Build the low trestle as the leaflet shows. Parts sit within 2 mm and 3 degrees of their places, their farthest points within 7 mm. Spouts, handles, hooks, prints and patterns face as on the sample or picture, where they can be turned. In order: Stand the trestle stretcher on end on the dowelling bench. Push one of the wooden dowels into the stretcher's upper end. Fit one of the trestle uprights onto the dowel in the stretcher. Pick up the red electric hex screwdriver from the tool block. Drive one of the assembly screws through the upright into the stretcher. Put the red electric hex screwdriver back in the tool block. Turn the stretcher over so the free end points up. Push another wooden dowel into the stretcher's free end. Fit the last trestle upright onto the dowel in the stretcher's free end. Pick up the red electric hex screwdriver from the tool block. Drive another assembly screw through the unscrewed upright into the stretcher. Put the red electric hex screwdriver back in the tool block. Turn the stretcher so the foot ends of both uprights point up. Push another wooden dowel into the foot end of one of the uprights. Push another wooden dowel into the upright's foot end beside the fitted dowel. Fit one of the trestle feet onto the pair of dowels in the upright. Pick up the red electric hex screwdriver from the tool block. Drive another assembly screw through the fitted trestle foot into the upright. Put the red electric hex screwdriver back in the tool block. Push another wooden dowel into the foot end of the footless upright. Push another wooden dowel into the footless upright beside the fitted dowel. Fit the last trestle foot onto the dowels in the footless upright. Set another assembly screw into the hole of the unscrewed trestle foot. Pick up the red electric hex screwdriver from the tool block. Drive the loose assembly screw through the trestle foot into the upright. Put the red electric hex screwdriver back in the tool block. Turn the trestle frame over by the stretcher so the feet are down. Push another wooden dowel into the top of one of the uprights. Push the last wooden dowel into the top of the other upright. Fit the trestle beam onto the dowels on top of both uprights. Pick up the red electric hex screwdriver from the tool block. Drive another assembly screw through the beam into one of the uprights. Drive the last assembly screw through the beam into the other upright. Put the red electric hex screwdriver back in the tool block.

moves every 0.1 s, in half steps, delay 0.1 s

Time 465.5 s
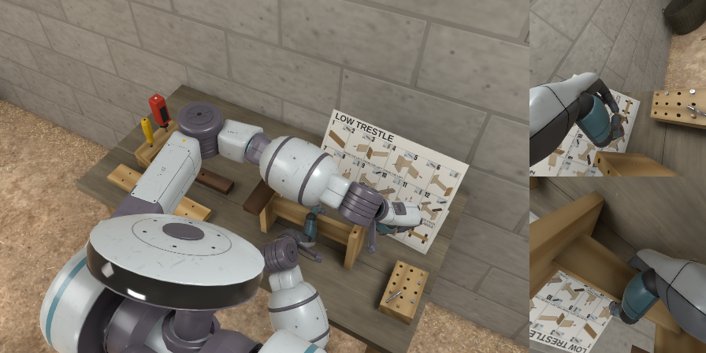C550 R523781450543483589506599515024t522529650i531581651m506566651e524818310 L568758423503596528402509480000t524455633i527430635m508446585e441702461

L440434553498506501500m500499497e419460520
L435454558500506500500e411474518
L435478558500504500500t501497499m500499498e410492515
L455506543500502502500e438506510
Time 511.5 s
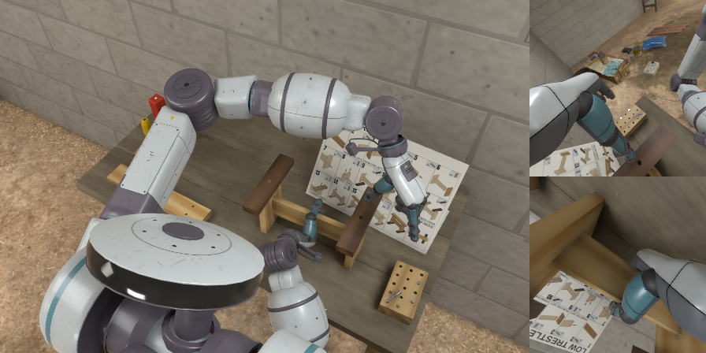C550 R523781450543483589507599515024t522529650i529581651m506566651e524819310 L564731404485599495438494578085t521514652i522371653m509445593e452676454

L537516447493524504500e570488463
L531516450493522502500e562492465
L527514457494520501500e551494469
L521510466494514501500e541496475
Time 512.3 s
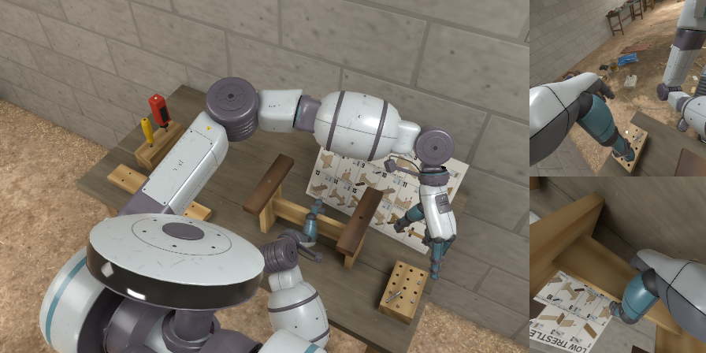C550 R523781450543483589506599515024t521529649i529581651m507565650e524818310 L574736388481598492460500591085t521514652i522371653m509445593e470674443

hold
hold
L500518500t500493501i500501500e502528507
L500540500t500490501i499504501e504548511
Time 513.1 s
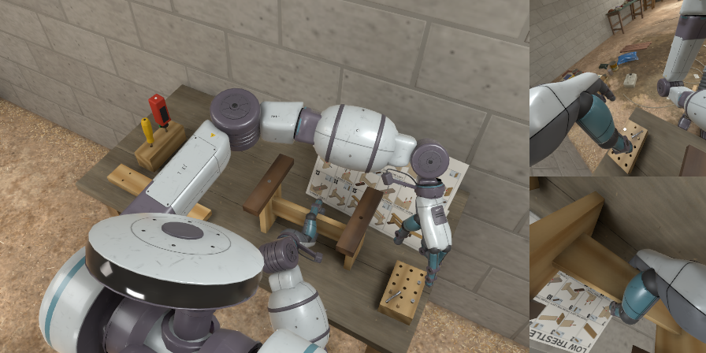C550 R523781450543483589506599515024t521529650i529581651m507566650e524818310 L574751388480598492459500591065t521498653i521381654m509445593e471688446

L502598500t500491499i500510500e506550501
L503598503500500498500t501490493i500511500e508556500
L509592504t502489485i500510494e509554496
L513582505t502490482i501511488e514548491
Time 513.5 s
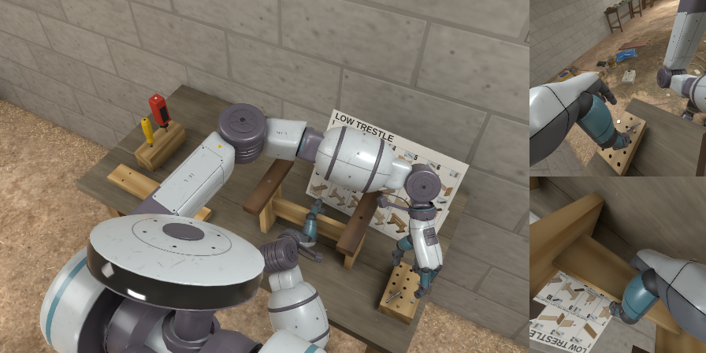C550 R523781450543483589506599515024t521529650i529581651m507566650e524818310 L575773388481598492460500592044t522484649i521394654m509445593e474700445

L513564505i503509484e517540490
L510542502t501494494i503508487e510526492
L505520503t500492499i502509493e507510496
Rt503543486m500493498 Lt500490499i501510497
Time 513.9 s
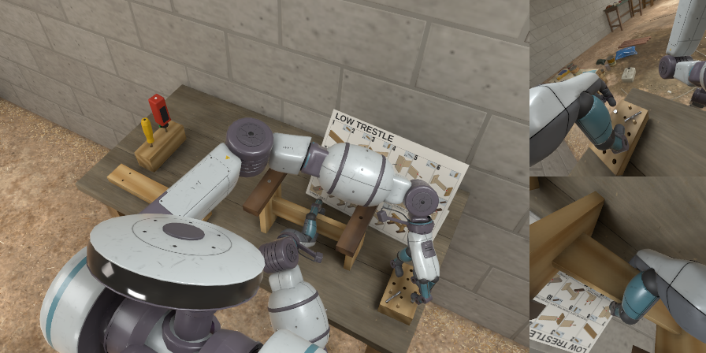C550 R523781450543483589506599515024t521529650i529581651m507566650e524818310 L577785389481598492460500592027t524474633i524408637m509445593e476706443

Lt500493500i501510500
Li501505500
Lt500496500i500505500
Lt500503500i500502499
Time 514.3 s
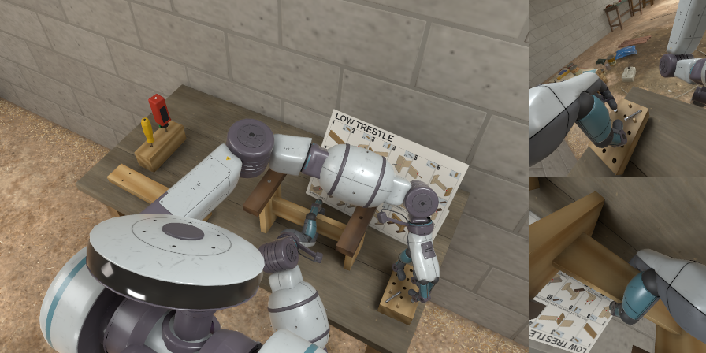C550 R523781450543483589506599515024t521529650i529581651m506566651e524818310 L577785389481598492460500592013t524466634i526418636m509445593e476706443

Lt500502499i500504499m500500498
Lt500501500i500502500m500501500
Lt500496500m500500501
Lt500496500m500500501
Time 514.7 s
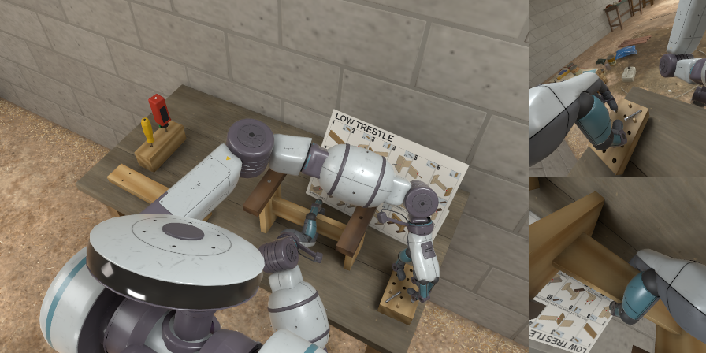C550 R523781450543483589506599515024t521529650i529581651m506566651e524818310 L577785389481598492460500592011t524466633i526422635m509446593e476706443

Lt500498500
Lt500499499i500503499m500500499
Lt500501500i500501500m500499500
Lm500499500
Lt500498500i500501500m500500499
Lt500499500i500499500m500501500
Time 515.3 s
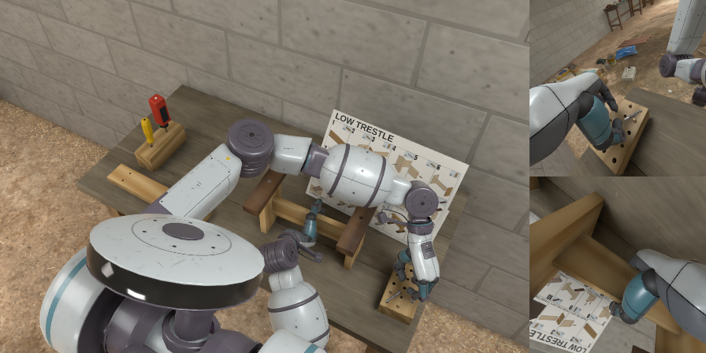C550 R523781450543483589506599515024t521529650i529581651m506566651e524818310 L577785389481598492460500592008t524463633i526423635m509446592e476706443

Lt500498500
L498502500m500500501
L491512494500498500500
L484522490t500499500
L482526489498498500500
L487526493498498500500
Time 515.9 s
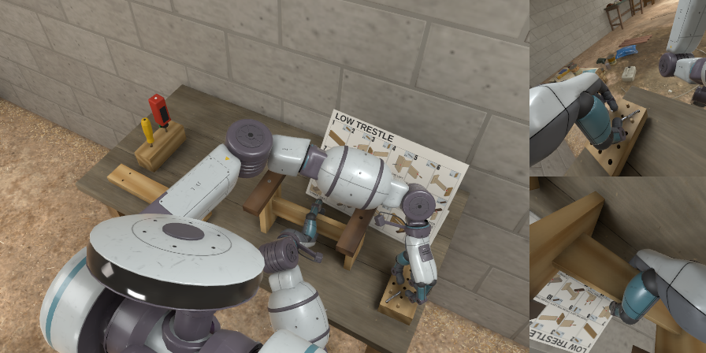C550 R523781450543483589506599515024t521529650i529581651m506566651e524818310 L575789388481598492459500591007t524462633i526422635m509446593e474708445

L493524496
L499520498e505504497
L500516500e505502497
L500512500
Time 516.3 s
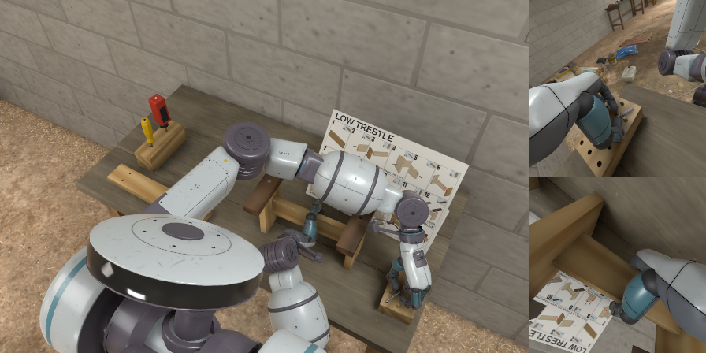C550 R523781450543483589506599515024t521529650i529581651m506566651e524818310 L574793387481598491459501591007t524461633i526422635m509446593e474710445

hold
hold
Lt500500501
L500506500
hold
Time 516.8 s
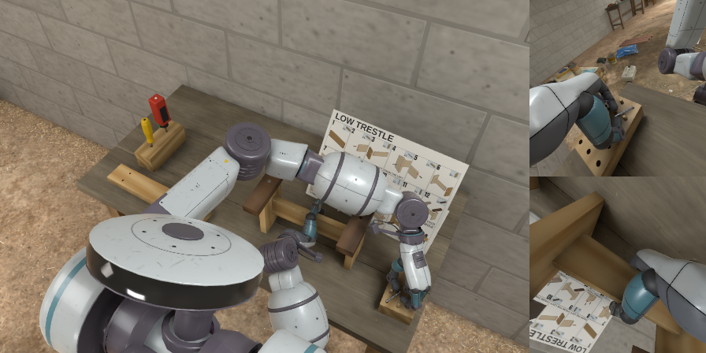C550 R523781450543483589507599515024t521529650i529581651m506566651e524818310 L574794387481598491458501591006t524461632i526422635m509446593e474710445

Lt500501502
hold
hold
L499504498t499498501i500503500
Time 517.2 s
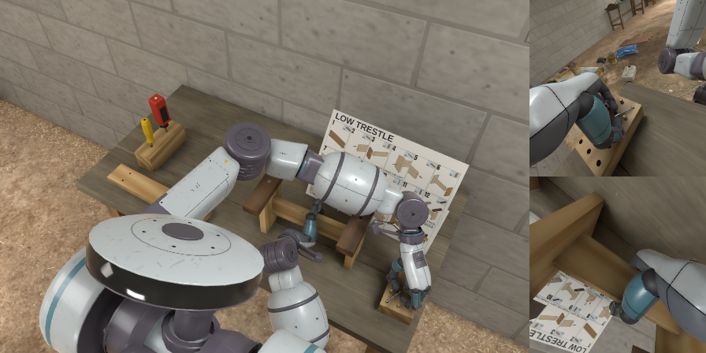C550 R523781450543483589507599515024t521529650i529581651m506566651e524818310 L574794387481598491458501591006t525461633i526422635m509446593e474710445

L499502498t499496501i500505501
hold
Lt500497500i501505500
Lt500497500i501506499
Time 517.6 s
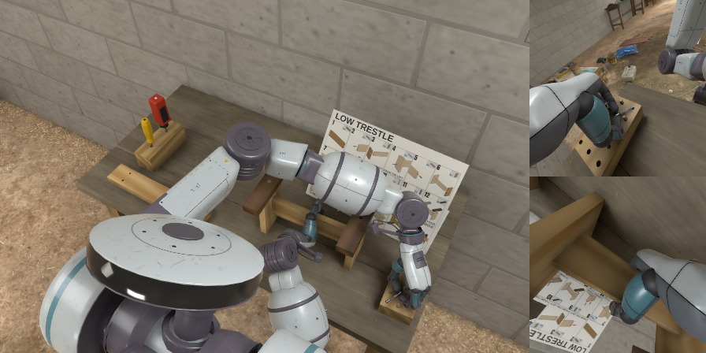C550 R523781450543483589506599515024t521529650i529581651m506566651e524818310 L574794387481598491458501591000t524457633i527427636m509446593e474710445

L500502500
Lt500497500i500505500
L500496500t500497500i500499500
L500488500t500501500i500500501
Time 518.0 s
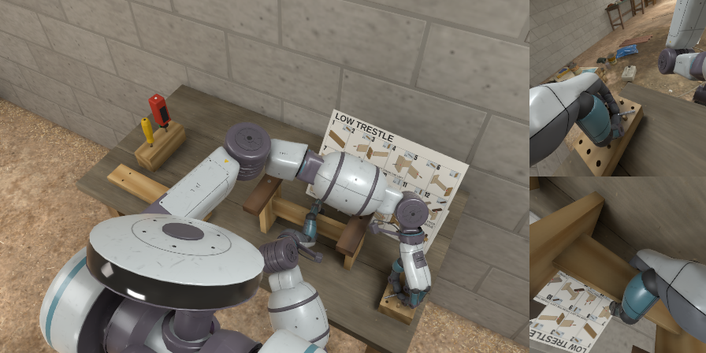C550 R523781450543483589506599515024t521529650i529581651m506566651e524818310 L574793387481598491458501591000t524454633i527432635m509446593e474710445

L500484500t500500499i500502499m500500499
L500484500t501498499i501505498m500501496
L500484500t501497499
L500486500t501497499i501503499m500500496
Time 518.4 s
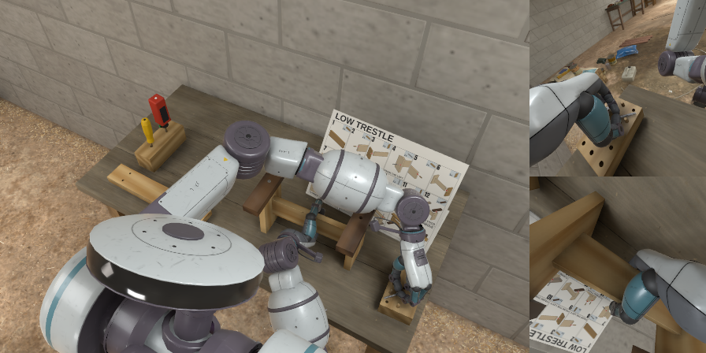C550 R523781450543483589506599515024t521529650i529581651m506566651e524818310 L574790387481598491459501591000t524453632i528435634m509446590e473709445

L500492500t500497499i500502499m500500496
Rt504543486m500492497 Li500502499m500500496
Lm500500496
Lt500499500i500501500m500500496
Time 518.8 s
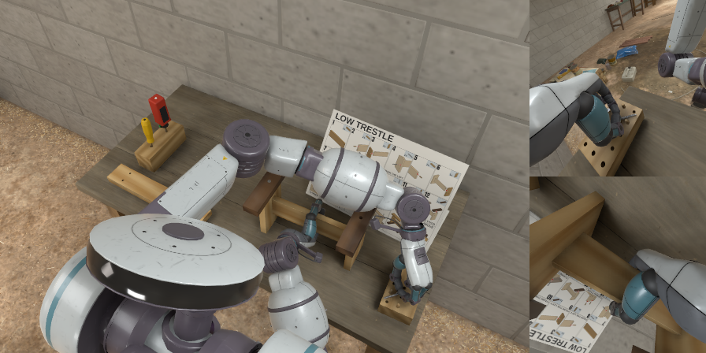C550 R523781450543483589507599515024t521529650i529581651m506566651e524818310 L574789387481598491459501591000t524452632i528436634m509446585e473708445

Lm500499497
Lm500499499
Lt500499500m500499501
Lm500500502
hold
L505496505t500501500i500498500m500500503
